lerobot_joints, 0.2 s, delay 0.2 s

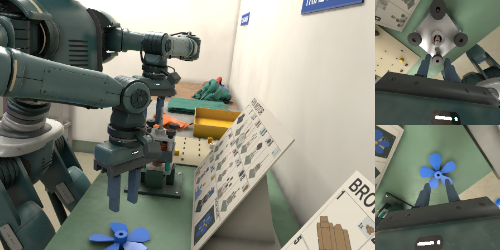R joints 89 76 -103 126 -99 78 -100, 345 -305 97, 1 1 -100, -48 -88 -1, 36. L joints 89 18 -87 120 -90 93 -132, 311 11 175, 0 0 -100, -80 -60 0, 34. Torso joints 379. Base. Camera 520 -864 421, -12 96 -27, 98 15 11
{"right_j1.pos": 88.8, "right_j2.pos": 75.6, "right_j3.pos": -103.4, "right_j4.pos": 126.2, "right_j5.pos": -99.0, "right_j6.pos": 77.7, "right_j7.pos": -99.9, "right_grip.pos": 33, "left_j1.pos": 89.0, "left_j2.pos": 18.5, "left_j3.pos": -87.4, "left_j4.pos": 119.9, "left_j5.pos": -89.6, "left_j6.pos": 92.7, "left_j7.pos": -131.6, "left_grip.pos": 31, "t1.pos": 379.3, "forward.pos": 0.0, "left.pos": 0.0, "turn_left.pos": 0.0}

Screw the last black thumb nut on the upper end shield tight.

{"right_j1.pos": 88.8, "right_j2.pos": 75.7, "right_j3.pos": -103.4, "right_j4.pos": 126.2, "right_j5.pos": -99.0, "right_j6.pos": 77.7, "right_j7.pos": -99.9, "right_grip.pos": 33, "left_j1.pos": 89.2, "left_j2.pos": 18.2, "left_j3.pos": -87.6, "left_j4.pos": 119.7, "left_j5.pos": -89.4, "left_j6.pos": 92.7, "left_j7.pos": -77.2, "left_grip.pos": 31, "t1.pos": 379.3, "forward.pos": -0.1, "left.pos": -0.1, "turn_left.pos": 0.0}
